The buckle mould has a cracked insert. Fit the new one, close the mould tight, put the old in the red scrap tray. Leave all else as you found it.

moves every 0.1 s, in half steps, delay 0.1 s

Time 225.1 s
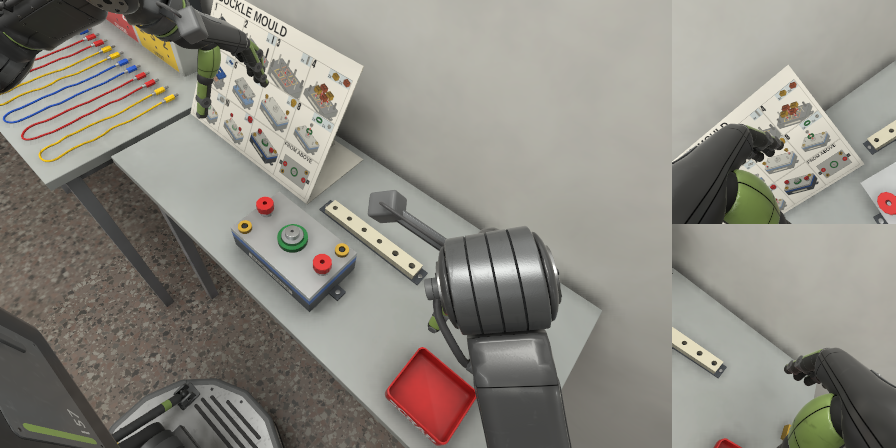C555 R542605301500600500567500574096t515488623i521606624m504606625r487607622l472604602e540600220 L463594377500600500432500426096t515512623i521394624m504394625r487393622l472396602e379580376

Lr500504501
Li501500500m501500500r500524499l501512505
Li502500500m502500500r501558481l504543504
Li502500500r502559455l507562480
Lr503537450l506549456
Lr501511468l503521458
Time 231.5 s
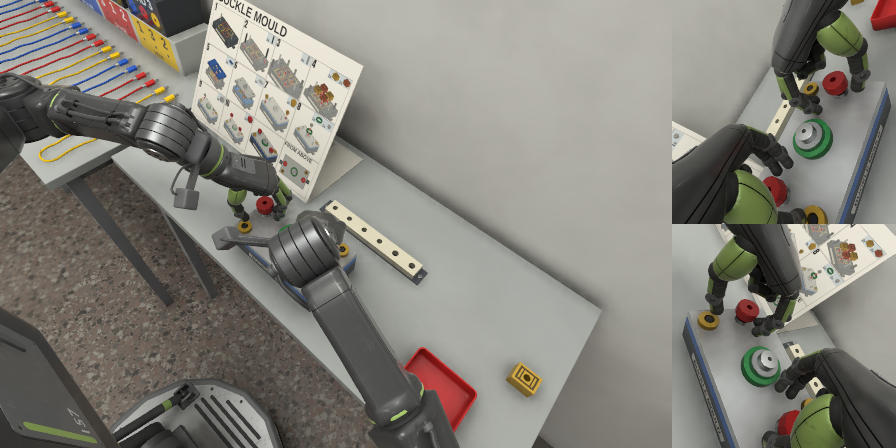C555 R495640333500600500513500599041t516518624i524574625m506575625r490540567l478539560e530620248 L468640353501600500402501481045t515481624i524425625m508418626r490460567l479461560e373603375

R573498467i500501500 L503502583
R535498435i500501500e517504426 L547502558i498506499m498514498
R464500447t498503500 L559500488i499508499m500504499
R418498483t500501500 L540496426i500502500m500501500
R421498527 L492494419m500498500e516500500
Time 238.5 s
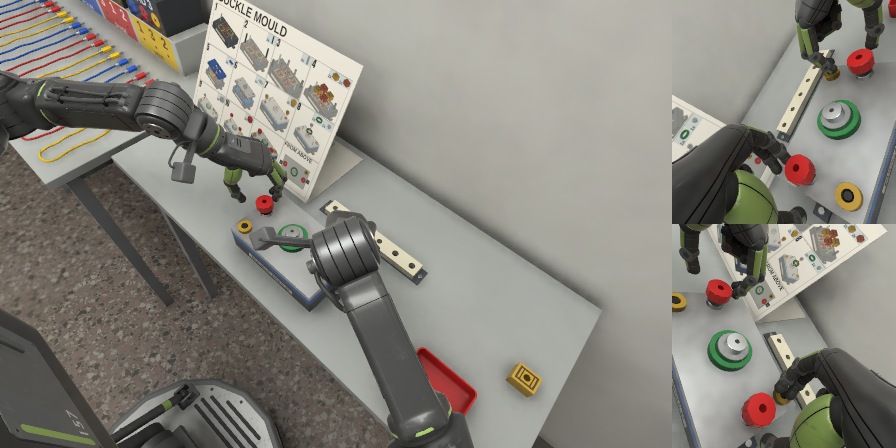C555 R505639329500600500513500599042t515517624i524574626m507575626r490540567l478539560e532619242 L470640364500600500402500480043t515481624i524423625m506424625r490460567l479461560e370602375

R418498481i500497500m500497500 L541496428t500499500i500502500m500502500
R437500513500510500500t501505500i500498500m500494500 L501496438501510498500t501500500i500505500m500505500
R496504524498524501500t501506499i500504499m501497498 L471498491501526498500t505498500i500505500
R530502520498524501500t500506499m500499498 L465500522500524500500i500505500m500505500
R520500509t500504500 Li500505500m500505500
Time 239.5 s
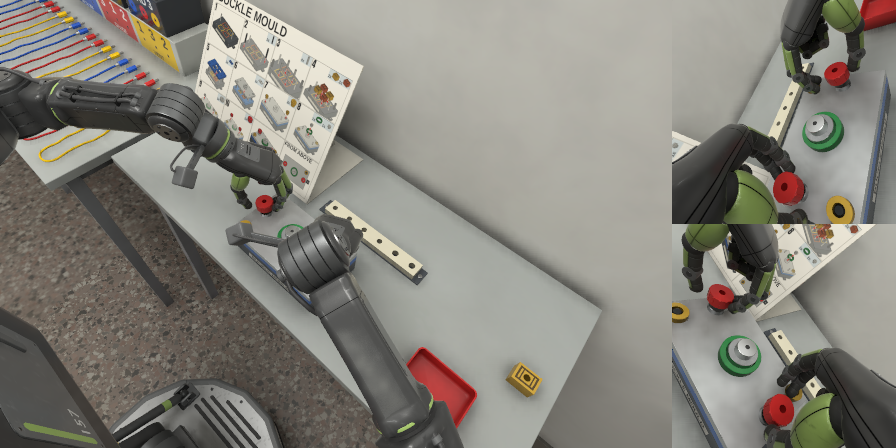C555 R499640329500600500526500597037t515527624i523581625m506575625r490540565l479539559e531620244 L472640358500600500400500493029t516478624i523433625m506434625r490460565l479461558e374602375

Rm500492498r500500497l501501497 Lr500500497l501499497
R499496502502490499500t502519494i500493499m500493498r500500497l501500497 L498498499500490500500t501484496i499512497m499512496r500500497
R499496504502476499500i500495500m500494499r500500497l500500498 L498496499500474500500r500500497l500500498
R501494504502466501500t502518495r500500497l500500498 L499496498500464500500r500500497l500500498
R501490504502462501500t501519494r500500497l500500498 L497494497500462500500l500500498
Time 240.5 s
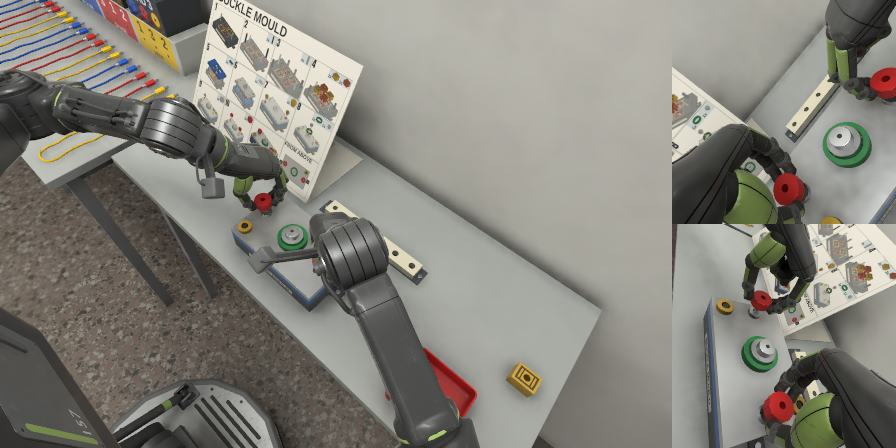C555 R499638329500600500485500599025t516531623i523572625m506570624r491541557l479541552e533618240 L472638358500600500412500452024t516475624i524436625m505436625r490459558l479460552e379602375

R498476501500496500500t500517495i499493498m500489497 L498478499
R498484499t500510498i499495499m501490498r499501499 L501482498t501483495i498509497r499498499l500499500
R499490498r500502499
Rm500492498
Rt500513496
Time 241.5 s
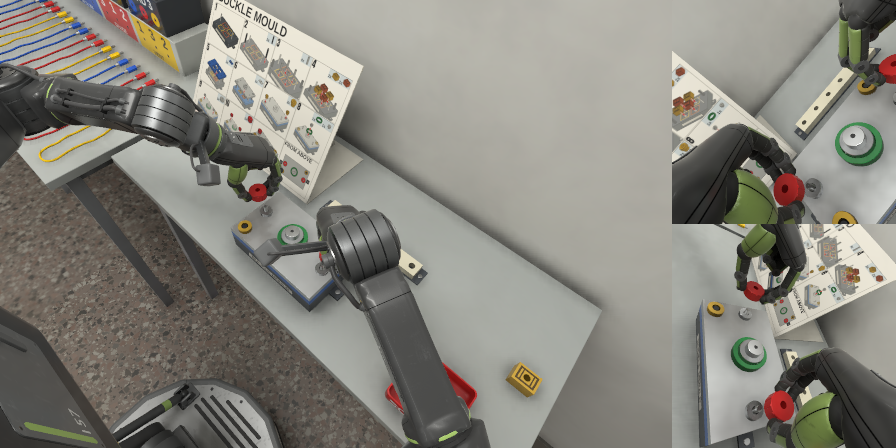C555 R503634328500600500489500599025t515532624i523573625m506571625r490543556l478542551e534615240 L469634362500600500413500450024t516476623i523436625m505437625r490457556l478458551e378600376

R567500480500536500500 L455518553e436496494
R563504481500536500500 L464548544
R554516483500530500500 L479572526t499483496i499509498
R543534486501520498500 L491580510
R525558492501510498500 L498572499
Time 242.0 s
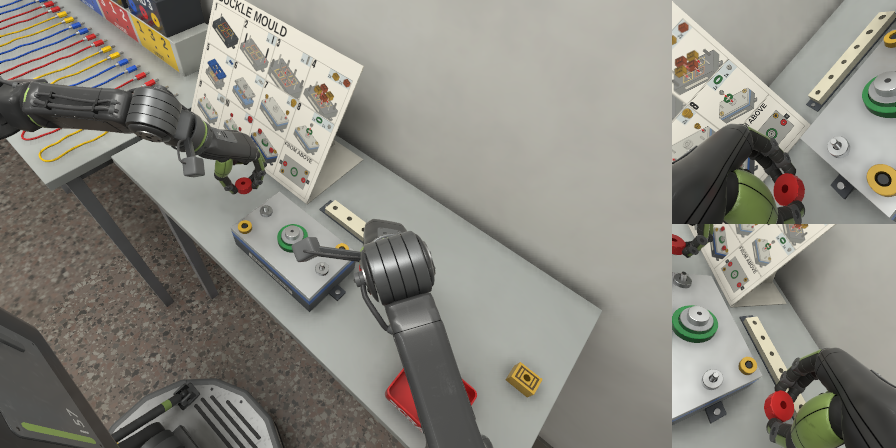C555 R519636324500600500519500598025t515532624i523573625m506571625r490543556l478542551e536614231 L460646372500600499413500450024t516476623i523436625m505437625r490457556l478458551e364602374

R510580494 L499556498t500484496i499508497m500508496
R501578496 L499538498t500493499i500503499m500504499
R499562498t500511497i500497499 L499528498t501500500i500499500m500499500
R499544498t500505499i500499500m500496499 L499516498t500502500i500497500m500497500
R499532498t500499500i500501500m500501500 Lt500504500i500495500m500495500
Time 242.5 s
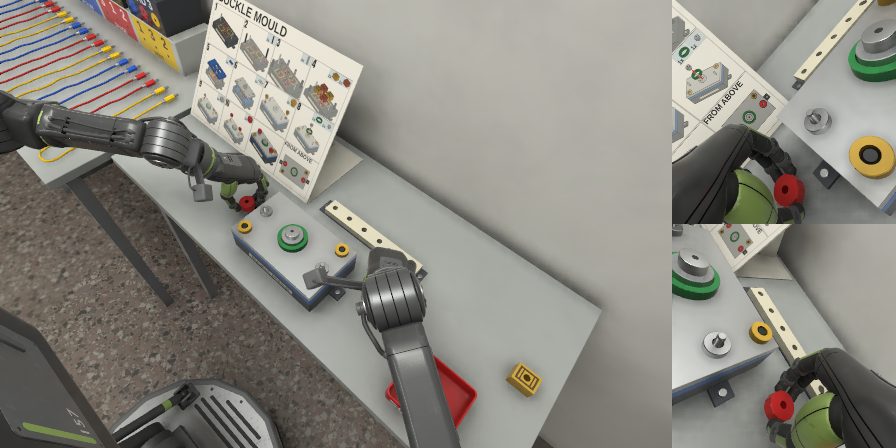C555 R522655323500600500521500598025t515531624i523573625m506571625r490543556l478542551e533622225 L460659372500600500413500450028t515478624i524435625m505435625r490457556l478458551e362608372

R501518498t500498500i500503500m500503500 Lt500507500i500489500m500489500r500501502l500501501
Rt500496500i500505500m500505500 Lr500502506l501502505
Rt500489500i500506500m500506500r500499502l500499501 L501484498t500501500i500494500m501494500r500501504l500501503
Ri500502500m501502500r500498506l500499503 L501462498t500500501i500497500m501497500r500503504l501502505
R498488499i500497500m501499500r500499504l501497504 L500434500t500511500i500487500m501487500r500502504l500500503e504472507
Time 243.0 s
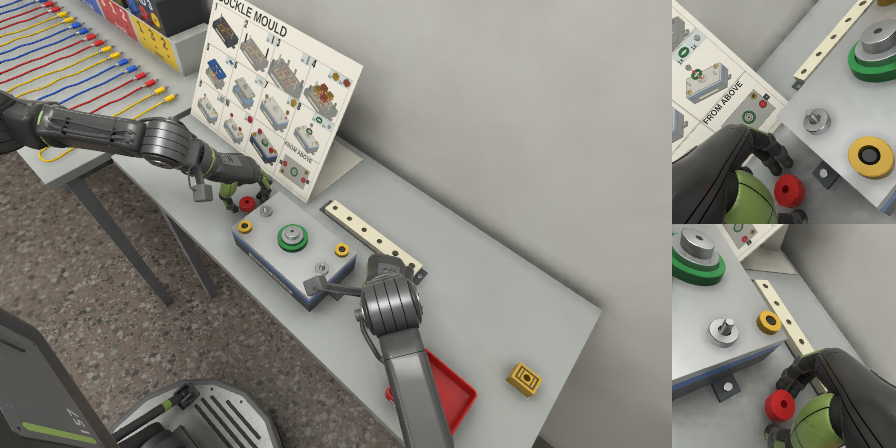C555 R522658323500600500521500598041t515521624i523579625m506577625r490542558l478541552e533623225 L460655372500600500413500450044t515483624i524424625m506424625r490459561l478460555e363607372

R498474499r500497504l501499505 L499410498t500524500i500475500m500475500e504462509
R498460499r500498504e504492509 L505400489502498499500t500527499i500473499m500473500l500500502e514460510
R499450498l500500503 L512402478502496499500r500500502l501501502
R501448498 L528430454503490497500r500499502
R501448498r500500502l500500502 L545466429504482493500
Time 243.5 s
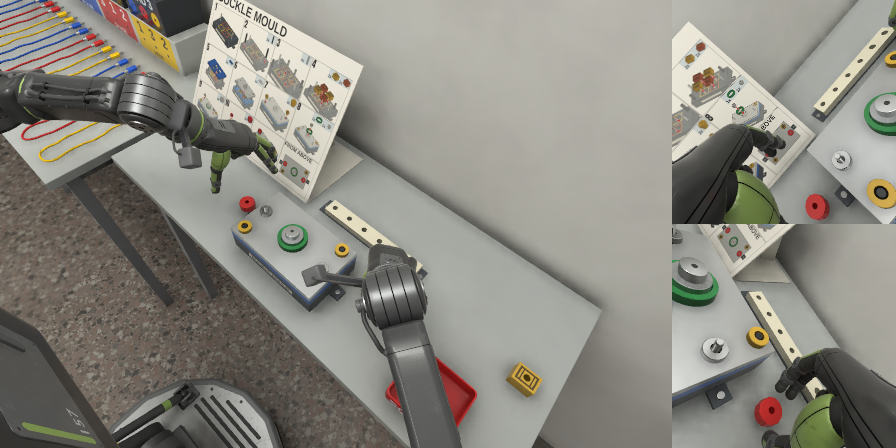C555 R522648323500600501521499598041t515519624i523575625m506575625r490539564l478539558e534620226 L463633368502600502415502447096t515512623i524394624m506395626r490461565l479461559e369599375

R500454500 L555492413506476491500
R500462500r500501501 L559502408506476491500e619508496
R499478498r500501501 L557504407506478491500e626510483
R499490498 L554506413506478491500e625512472
L540512434506482493500
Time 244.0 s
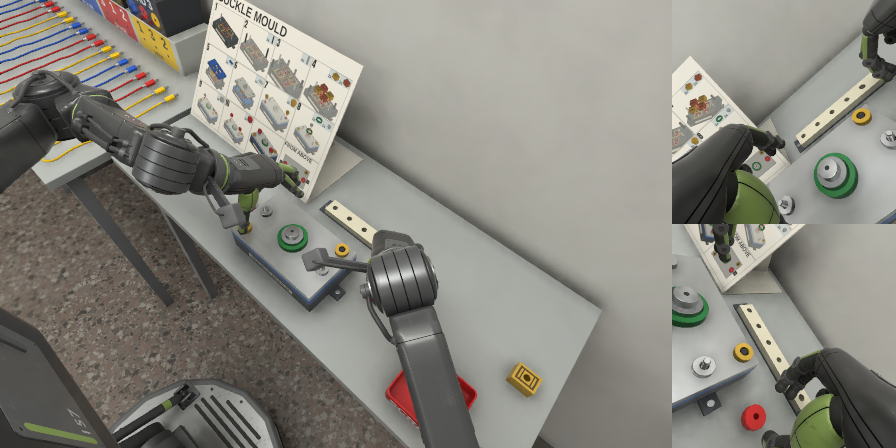C555 R522640323500600500521500598041t515519624i523575625m506575625r490540566l478540559e535616228 L479633345508599508429512431096t515512623i524394624m506394625r490460566l479461559e399602373

L522518462503490497500
L508514484
hold
hold
hold
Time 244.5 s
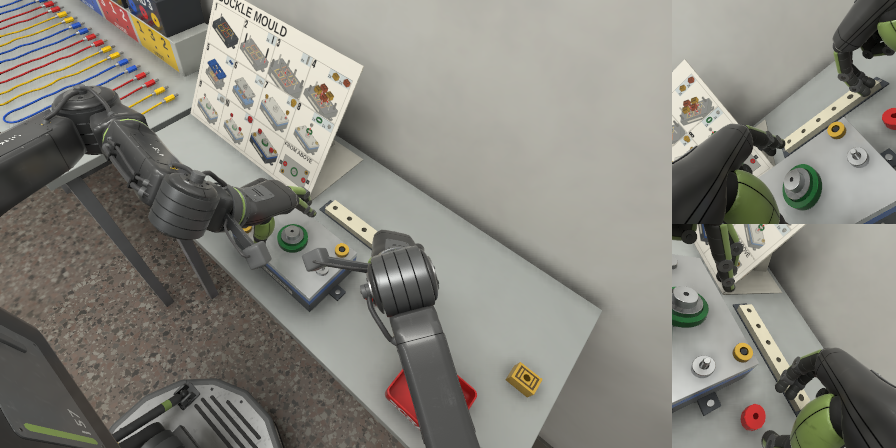C555 R522640323500600500521500598041t515519624i523575625m506575625r490540566l478540559e535617228 L482636340509599510432514428096t515512623i524394624m506394625r490460566l479461559e407604370

hold
hold
hold
L496500501
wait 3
L498510499
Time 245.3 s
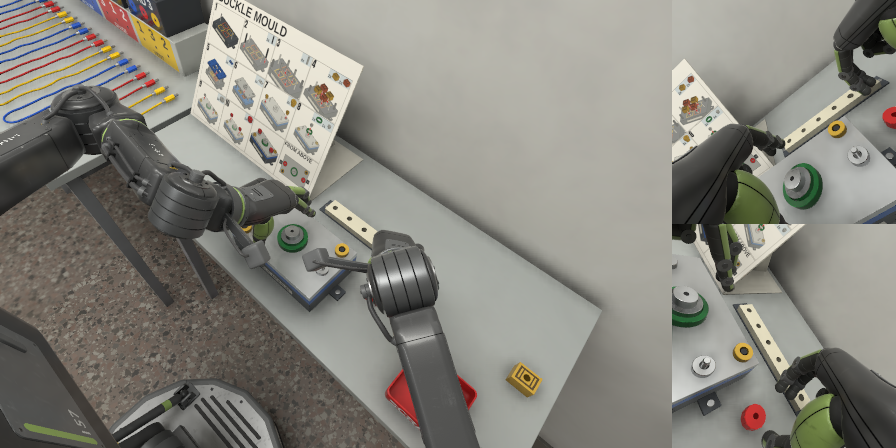C555 R522641323500600500521500598041t515519624i523575625m506575625r490540566l478540559e535617228 L482636340509599510432514428096t515512623i524394624m506394625r490460566l479461559e406604370

L500524500
L498532499
L498534499
L498532499
L498526499t500490501i500505501m500505500
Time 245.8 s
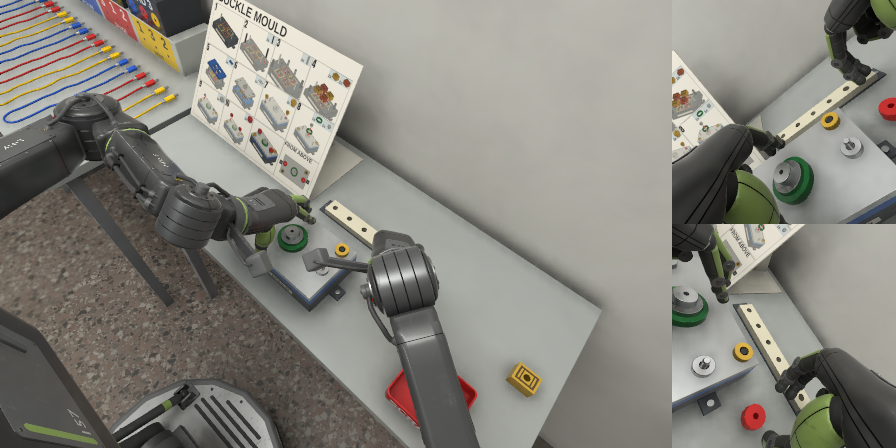C555 R522641323500600500521500598041t515519624i523575625m506575625r490540566l478540559e535617228 L482643340509599510432514428096t515512623i524394624m506394625r490460566l479461559e405608370

L498514499t500483501i500512501m500511500
L498504499t500485501i500513501m500512500
Lt500500501i500511500m500512500
Lt500497500i500501500m500503500
Lt501474500i499510501m500508500r500500499l500500499
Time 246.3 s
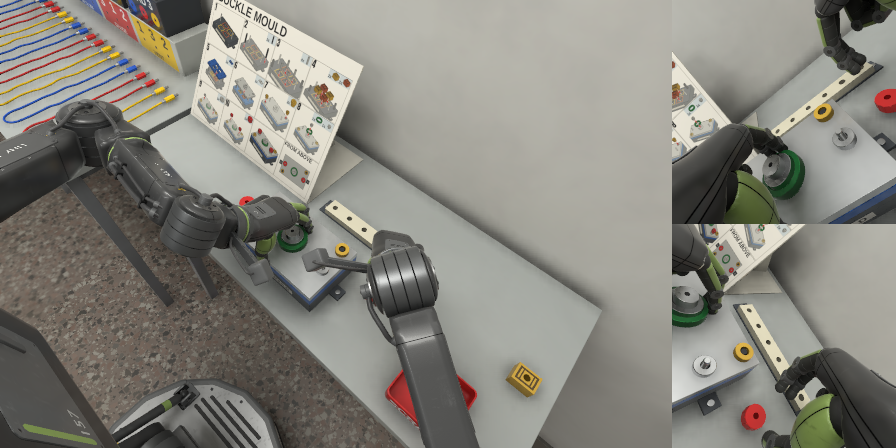C555 R522641323500600500521500598041t515519624i523575625m506575625r490540566l478540559e535617228 L483646340510599510432514428085t515505624i524405625m506404625r490460566l479461559e405610369

Lt503450494i498519501m500517499r500500497l500500497
Lt504437486i498529500m499527497l501500497
Li498530499m499528496r500500497
L499500502i497532499m500529496r500500497l501499498
Lt505440485m500529496l500500498
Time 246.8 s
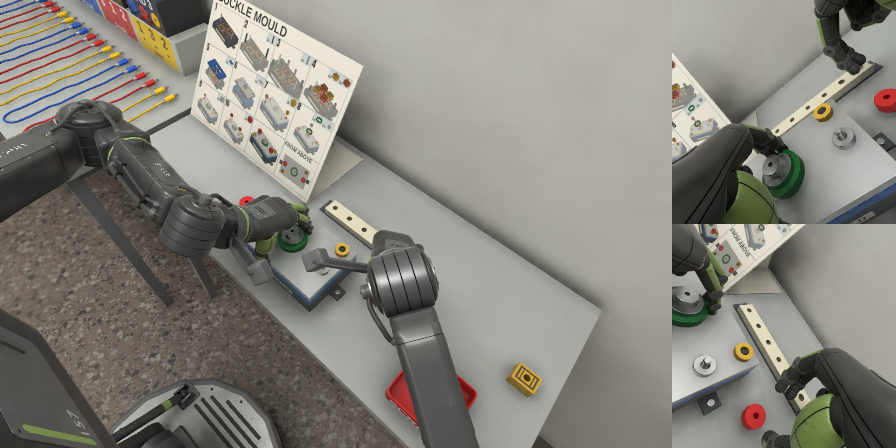C555 R522640323500600500521499598041t515519624i523575625m506575625r490540566l478540559e535617228 L482646340509599510432513428081t515500624i524404625m506404625r490460562l479460556e405610369

Lr500500497l500500498
Lr500499497l500500498
hold
L499494502r500499498l500499498
L499488502
L499476502
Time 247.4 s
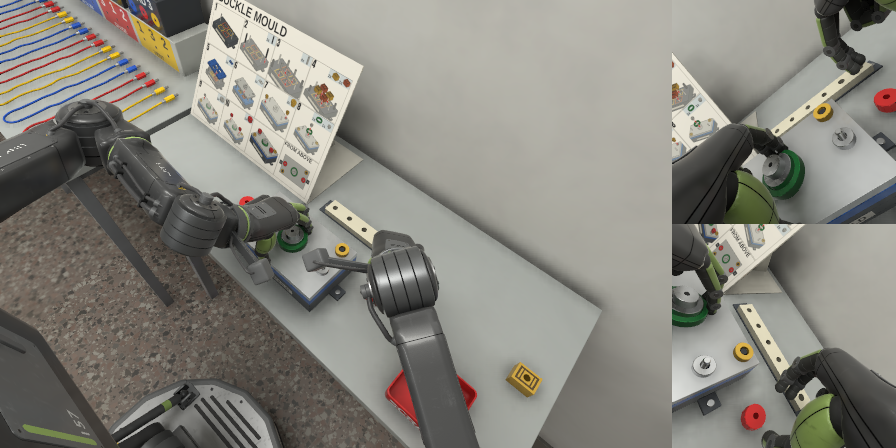C555 R522641323500600500521500598041t515519624i523575625m506575625r490540566l478540559e535617228 L482646340508599510432513428081t515500624i524405625m506404625r490459558l478460552e405610369

R496496499 L499464502r500499498l500499499
L500448500l500499499e507470506
L498440499m500528496r500499499l500499499
L498444499r499498499
L500454500
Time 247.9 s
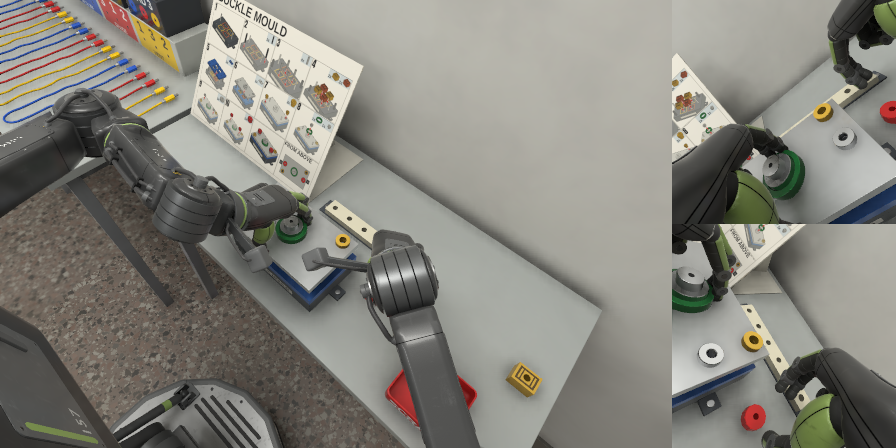C555 R522640323500600500521500598041t515519624i523575625m506575625r490540566l478540559e535616228 L482637340509599509432513428081t515501624i524405625m506404625r490458556l478458551e406605370

L501470498
L499482498
L497484497
L498490499
hold
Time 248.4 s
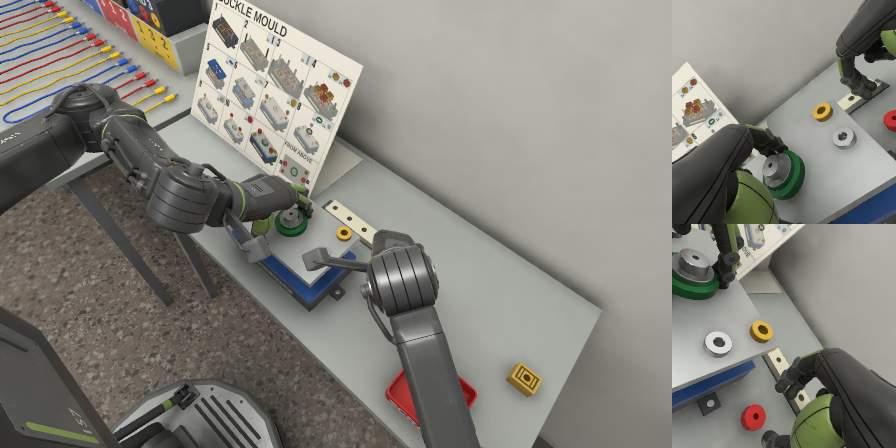C555 R522640323500600500521500598041t515519624i523575625m506575625r490540566l478540559e535616228 L483634340509599510432513428081t515501624i524405625m506404625r490457556l478458551e407603370

L496490499
L496492499
hold
L496488501
L487490509
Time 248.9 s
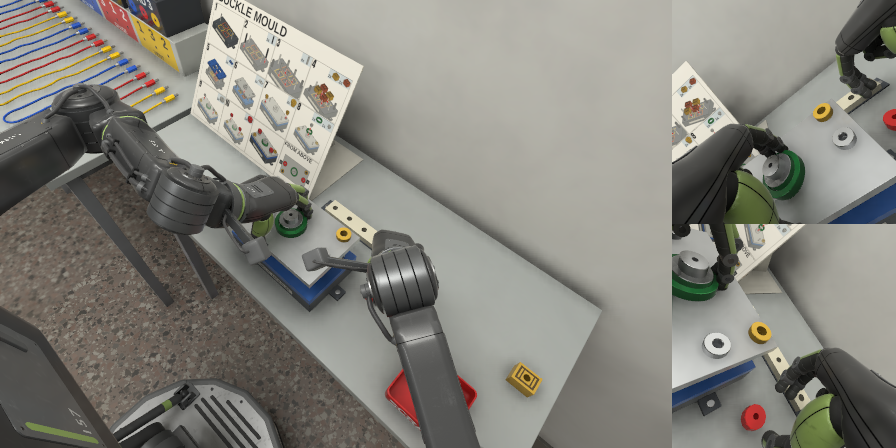C555 R522640323500600500521500598041t515519624i523575625m506575625r490540566l478540559e535617228 L482634340509599510432513428081t515501624i524405625m506404625r490457556l478458551e407603370

L472494522
L454490536
L442490549e420490521
L431494559e402488518
L422488562502500501500e389486515
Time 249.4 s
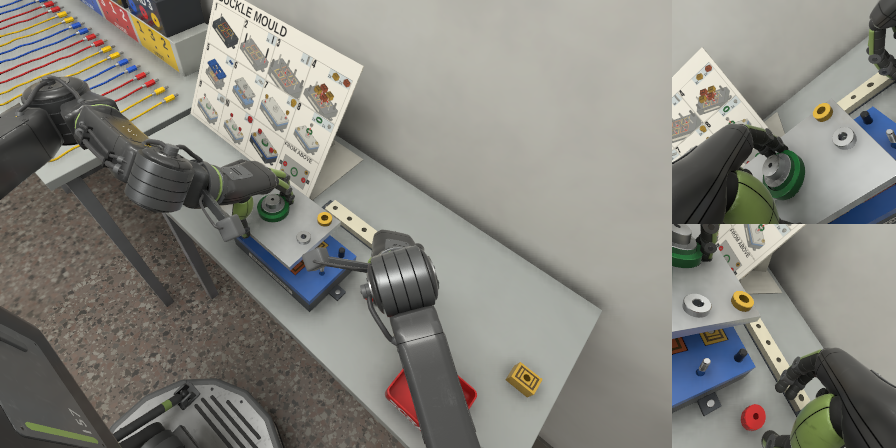C555 R522640323500600500521500598041t515519624i523575625m506575625r490540566l478540559e535616228 L472634349509599510432513428081t515501624i524405625m506404625r490457556l478458551e395603374

L421490564e381488506
L421494564e382484494
L421490564504500499500e380480485
L423490565504500499500e384478476
L423492565t504440485e387478467
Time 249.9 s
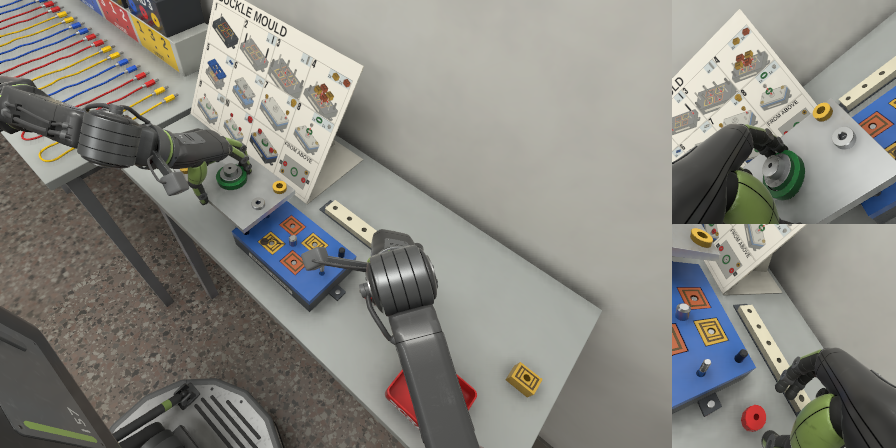C555 R522640323500600500521500598041t515519624i523575625m506575625r490540566l478540559e535616228 L449634369509599511432514428081t515501624i524405625m506404625r490457556l478458551e356598372

L423488565e393474460
L423490565e400470454
L424496561502500501500
L430502554504500501500
L444520548
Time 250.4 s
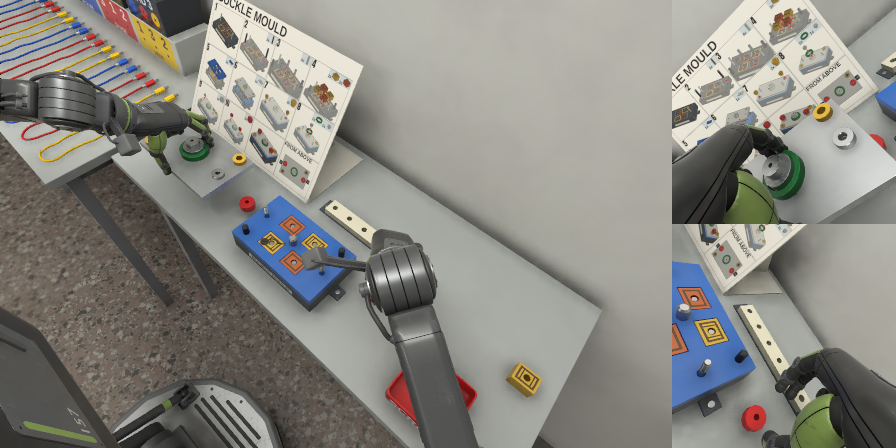C555 R521640323500600500521500598041t515519624i523575625m506575625r490540566l478540559e535617228 L429635386508599512432514428081t515501624i524405625m506404625r490457556l478458551e331592360

L463544532
L480550513
L495558503
L501558498
L500540494
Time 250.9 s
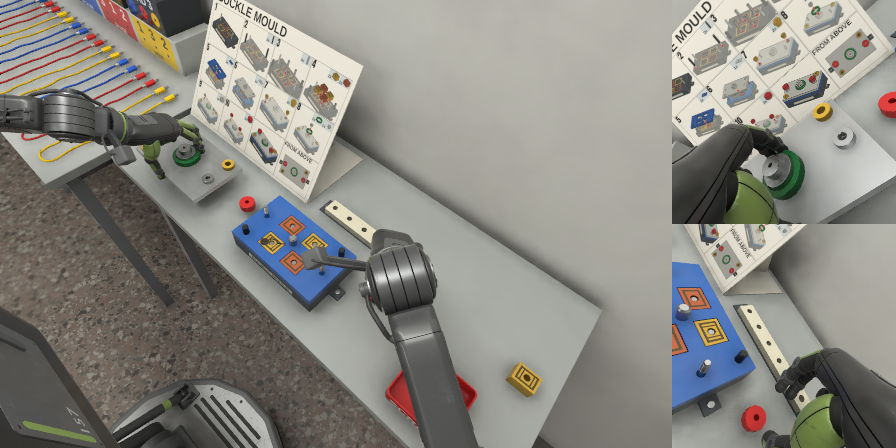C555 R522640323500600500521500598041t515519624i523575625m506575625r490540566l478540559e535617228 L423650391508599512432514428081t515500624i524405625m506404625r489457556l478458551e327592357

L501526496
L501518498
L499516496t503452493i498524500m500522498
L501508496t500484501i499508501m500507500
L501508496t500501500i500499500m500499500
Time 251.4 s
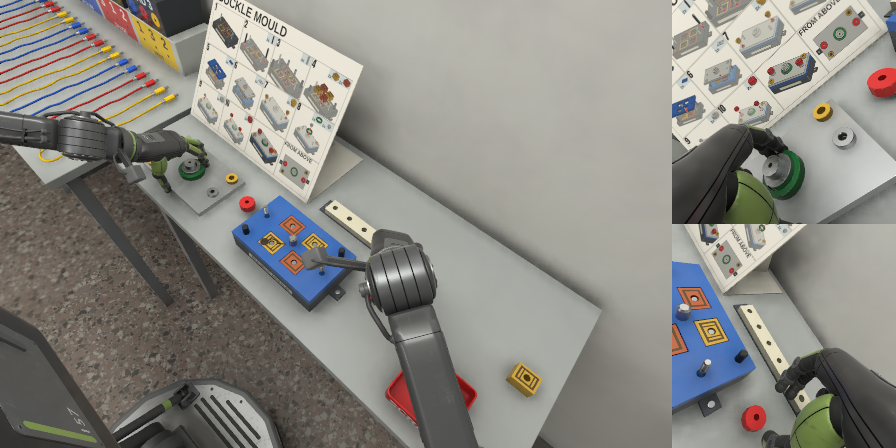C555 R522640323500600500521500598041t515519624i523575625m506575625r490540566l478540559e535617228 L424658391508599512432514428082t515501624i524405625m506404625r489457556l478458551e329594358

L499508496t500503500i500497500m500497500
Lt501504500i500495500m500495500
Lt502510499i499494500m500490500r500502504l501502503
L495506497t502511498i500493499m500493500l500501503
L495488497t502510497i500496499r500502507l501502505
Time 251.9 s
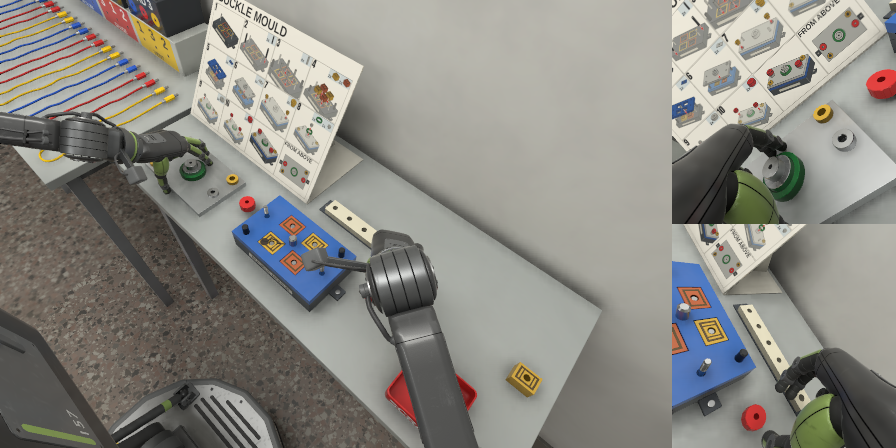C555 R522640323500600500521500598041t515519624i523575625m506575625r490540566l478540559e535617228 L424658391508599512432515428096t515511623i524396625m506394626r490459559l478460553e329594358

L497464495t501494501i500505500m500506499r500501507l501501506
L504440493t500490502i500510501m500511500l501501505
L515428489498500501500t499489502i500506500m500505500
L541434478492498506500i500504500m500506500
L569446464484498512500t500490501i500504501m500504500e579518553
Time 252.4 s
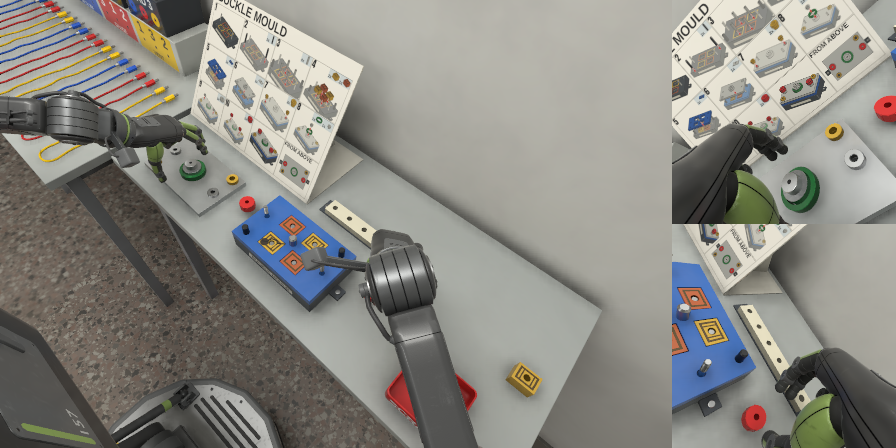C555 R521640323500600500521500598041t515519624i523575625m506575625r490540566l478540559e535617228 L428644389507599510432512427085t515503624i524404625m506402625r490460566l479461559e331593360

L588458457479500517500t500499500i500501500m500503500e609514565
L593462454479500517500
L593466452481500516500
L592466449482500514500
L591474445487500511500
